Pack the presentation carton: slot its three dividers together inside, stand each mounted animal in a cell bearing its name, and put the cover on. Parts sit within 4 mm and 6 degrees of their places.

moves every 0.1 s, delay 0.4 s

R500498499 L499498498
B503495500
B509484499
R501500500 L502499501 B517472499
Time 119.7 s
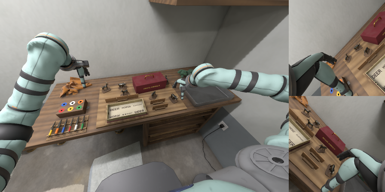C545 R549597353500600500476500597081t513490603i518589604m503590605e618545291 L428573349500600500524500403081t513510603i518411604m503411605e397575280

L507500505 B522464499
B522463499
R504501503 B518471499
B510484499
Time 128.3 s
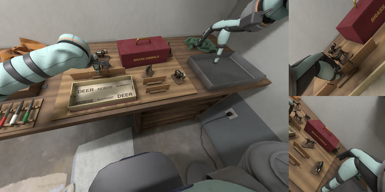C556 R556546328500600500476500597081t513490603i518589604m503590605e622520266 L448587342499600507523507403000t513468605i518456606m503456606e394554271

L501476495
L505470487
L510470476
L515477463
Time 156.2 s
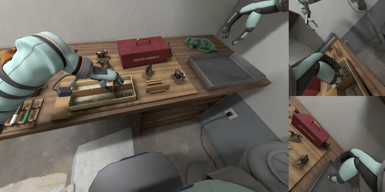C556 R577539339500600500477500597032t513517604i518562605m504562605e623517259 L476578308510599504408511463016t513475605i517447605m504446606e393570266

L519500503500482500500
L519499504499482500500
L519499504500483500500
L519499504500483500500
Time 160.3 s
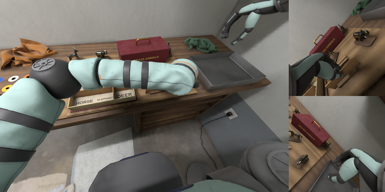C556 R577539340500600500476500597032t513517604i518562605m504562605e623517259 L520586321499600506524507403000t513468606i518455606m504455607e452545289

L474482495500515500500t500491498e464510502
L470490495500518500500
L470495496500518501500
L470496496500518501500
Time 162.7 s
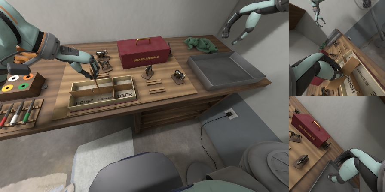C556 R577539339500600500476500597032t513517604i518562605m504562605e623517259 L455566313507600503408507462000t513466605i518455605m504456606e390568264

L499507498
L500506499500500501500
L500505499
L500502499
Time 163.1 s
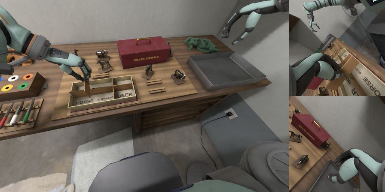C556 R577539339500600500476500597032t513517604i518562605m504562605e624517259 L448569312507600502403508476000t513466605i518455605m504456606e387569261

hold
hold
L500499499
L500500500500504500500
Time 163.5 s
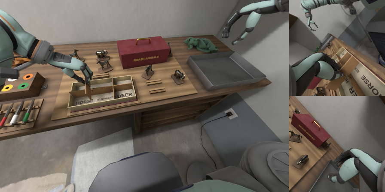C556 R577539339500600500476500597032t513517604i518562605m504562605e623517259 L448572312506600502403507476000t513466605i518455605m504456606e387571260

L501500500499507500500
L501501500499506500500
L500503499
L499503499500501500500
L499503499
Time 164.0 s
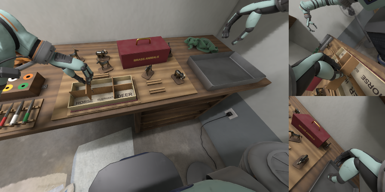C556 R577539339500600500476500597032t513517604i518562605m504562605e623517259 L448573312507600501402507480000t513466605i518455605m504456606e388571260

L500504499
L500504499
L500504499
L499504498t501490496i499506498e504507501
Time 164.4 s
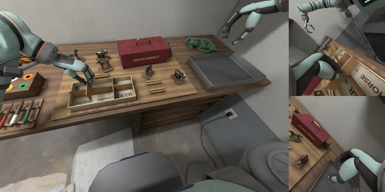C556 R577539339500600500476500597032t513517604i518562605m504562605e623517259 L448574313506600500401506484000t513466605i518455605m504456606e389572261

L499504498
L499504499
L500504499
L500505499
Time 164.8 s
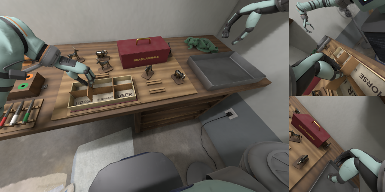C556 R577539339500600500476500597032t513517604i518562605m504562605e623517259 L449577313506600500401506484000t513466605i518455605m504456606e389573261

L499505499
L499504499
L500504498
L500504498
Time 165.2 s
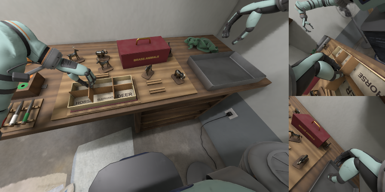C556 R577539339500600500476500597032t513517604i518562605m504562605e623517259 L449579313506600500401506484000t513466605i518455606m504456606e390575260

L500503499
hold
hold
hold
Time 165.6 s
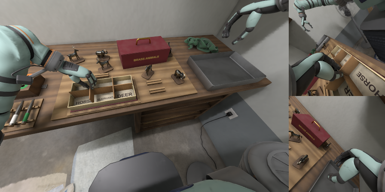C556 R577539339500600500476500597032t513517604i518562605m504562605e623517259 L448581312506600500401506484000t513466605i518455606m504456606e390577259

L499499499
hold
L500499499
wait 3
L499499499
Lt500491497m500504498
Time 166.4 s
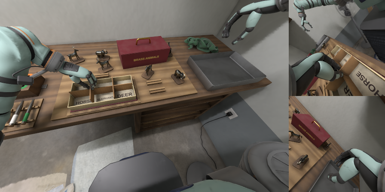C556 R577539339500600500476500597032t513517604i518562605m504562605e623517259 L448581312506600500401506484000t514466604i518455606m504456606e390577259

Lt500494498i500505498m500503498
Lt500498500i500501500m500501500
Lt500501500i500499500m500499500
Lt500501500i500498500m500498500
Lt500502500i500498500m500498500
Lt500503500i500497500m500497500
Lt500507500i500495500m500493500
Lt499509500
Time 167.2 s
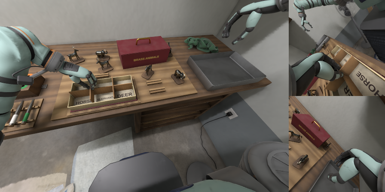C556 R577539339500600500476500597032t513517604i518562605m504562605e623517259 L448581312506600500401506484000t513467605i518454606m503455606e390577259

Lt499509500
Lt499508500m500499500
Lm500500499
hold
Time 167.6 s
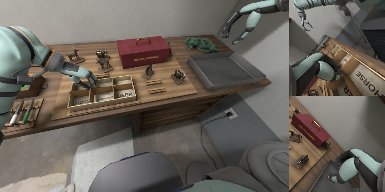C556 R577539339500600500476500597032t513517604i518562605m504562605e623517259 L448581312506600500401506484005t514468604i518451606m503452606e390577259

L499498499
L500493499
L500488499t500499500
L501487499501500498500t500496500
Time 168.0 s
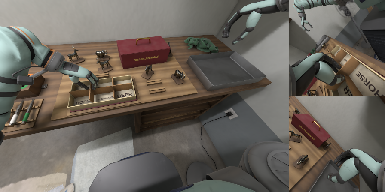C556 R577539339500600500476500597032t513517604i518562605m504562605e623517259 L448581312506600500401506484015t513476604i518448606m503447606e390577259

L502489499501498496500
L503492499502496493500
L504496500502495490500
L504499500502496491500
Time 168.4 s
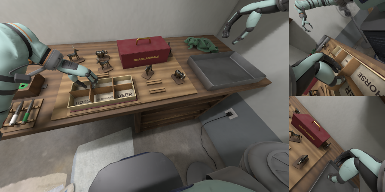C556 R577539339500600500476500597032t513517604i518562605m504562605e623517259 L449579312506600500401506484018t513478604i518448606m503448605e390575260

L503499499502497493500
hold
hold
L500499499
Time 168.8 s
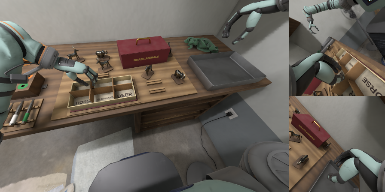C556 R577539339500600500476500597032t513517604i518562605m504562605e623517259 L450576313516599503404517480014t513474604i518448606m503448605e390578258

L501503500501499498500
L502506500502498497500
L500508499
L499508499
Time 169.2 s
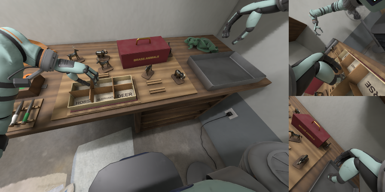C556 R577539339500600500476500597032t513517604i518562605m504562605e623517259 L451576313522597505405523477014t513474604i518448606m503448605e391581257

L499509499e505509498
L498508499t500501501
L498504499t500502501
hold
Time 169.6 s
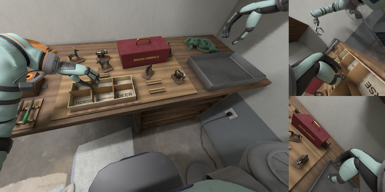C556 R577539339500600500476500597032t513517604i518562605m504562605e623517259 L452578313525597507406526476013t513473604i518448606m503448605e392585255

L499499499t499505502
L500496499t499506502
L499493499t499507502
L499491499
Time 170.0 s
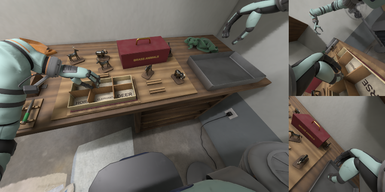C556 R577539339500600500476500597032t513517604i518562605m504562605e623517259 L452581313525597507406526476010t513470603i518448606m503448605e392587255

L499493498t500504501
Lt500500499
Lt501498499
hold
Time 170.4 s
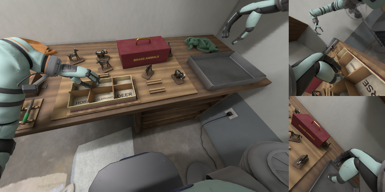C556 R577539339500600500476500597032t513517604i518562605m504562605e623517259 L452580313525597507406526476013t513473605i518448606m503448605e392586255

hold
L500501500499500501500t500499500
L500504500498501503500
L500505500
L500504499
